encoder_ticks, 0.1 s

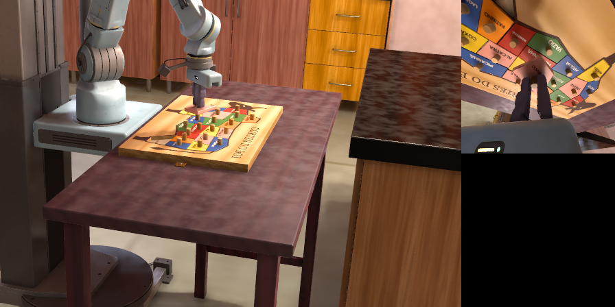R joints 40 17 15 123 -19 48 -82, 406 -184 96, 0 0 -100, -74 67 0, 11. Torso joints 466. Base. Camera 846 -1803 575, -20 92 -35, 97 23 5
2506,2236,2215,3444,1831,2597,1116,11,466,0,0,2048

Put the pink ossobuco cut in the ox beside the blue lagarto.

2606,2244,2216,3439,1829,2593,924,8,466,0,0,2048
